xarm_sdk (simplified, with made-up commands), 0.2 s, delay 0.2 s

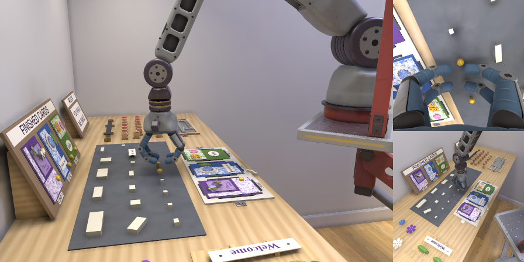R 694 289 31, -1 -1 -100, 88 47 -1, 21, tips 18 -18 130, 18 18 130, -18 18 130, -18 -18 130. Base. Camera 142 1018 351, 50 -83 -24, -86 -52 0
arm.set_servo_cartesian([694.5, 288.9, 30.6, -179.3, 0.3, 118.0])
arm.set_gripper_position(138)
arm.move_thumb(18.4, -18.4, 130.3)
arm.move_index(18.4, 18.1, 130.4)
arm.move_middle(-18.4, 18.1, 130.1)
arm.move_ring(-18.4, -17.8, 130.3)
base.move(0.0, 0.0, 0.0)

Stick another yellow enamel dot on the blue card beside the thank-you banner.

arm.set_servo_cartesian([697.8, 290.3, 27.7, -179.9, 0.3, 117.4])
arm.set_gripper_position(140)
arm.move_index(18.4, 18.4, 130.3)
arm.move_middle(-18.4, 18.0, 129.8)
arm.move_ring(-18.4, -17.8, 130.0)
